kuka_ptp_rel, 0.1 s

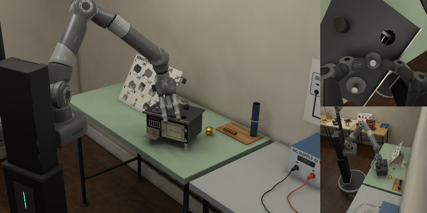R joints -14 36 -52 111 24 43 81, 533 -291 178, 11 -21 -97, -86 -51 1, 27, tips 0 -26 158, 30 123 158, 0 24 160, -30 122 159. Torso joints 787. Base. Camera -1129 -1229 1057, 78 47 -41, 52 -86 0

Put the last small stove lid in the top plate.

PTP_REL {A1 0.97, A2 -0.37, A3 0.74, A4 -1.50, A5 -0.99, A6 1.71, A7 -1.88}
GRIP(27.4)
